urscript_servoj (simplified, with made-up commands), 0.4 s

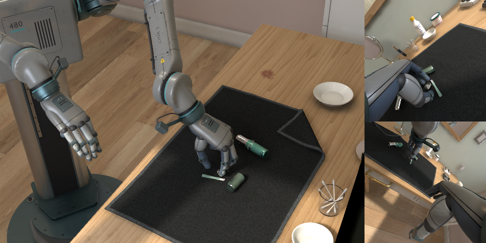R joints 152 17 36 118 -70 -28 66, 499 0 101, 0 0 -100, 89 45 0, 93, tips 15 -10 122, 21 103 119, 4 105 123, -13 105 119, -28 101 98. L joints 131 17 17 83 -64 -51 103, 668 275 36, 0 1 -100, -76 -65 -1, 26, tips 15 -27 122, 23 -68 123, 6 -68 123, -9 -32 78, -18 -32 70. Torso joints 636. Camera 1524 -170 961, -71 30 -63, 43 90 -5
right: servoj([2.6446, 0.2953, 0.6359, 2.0542, -1.2243, -0.4950, 1.1474])
right: rq_move(0)
right: set_thumb([0.015, -0.010, 0.122])
right: set_index([0.021, 0.103, 0.119])
right: set_middle([0.004, 0.105, 0.123])
right: set_ring([-0.013, 0.105, 0.119])
right: set_little([-0.028, 0.101, 0.098])
left: servoj([2.2939, 0.2995, 0.2906, 1.4469, -1.1206, -0.8882, 1.7991])
left: rq_move(184)
left: set_thumb([0.015, -0.027, 0.122])
left: set_index([0.023, -0.068, 0.123])
left: set_middle([0.006, -0.068, 0.123])
left: set_ring([-0.009, -0.032, 0.078])
left: set_little([-0.018, -0.032, 0.070])
set_torso([0.636])

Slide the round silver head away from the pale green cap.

left: servoj([2.2771, 0.3070, 0.2784, 1.4370, -1.1360, -0.8658, 1.7921])
left: rq_move(185)
left: set_index([0.024, -0.068, 0.123])
left: set_ring([-0.009, -0.031, 0.077])
left: set_little([-0.018, -0.032, 0.071])
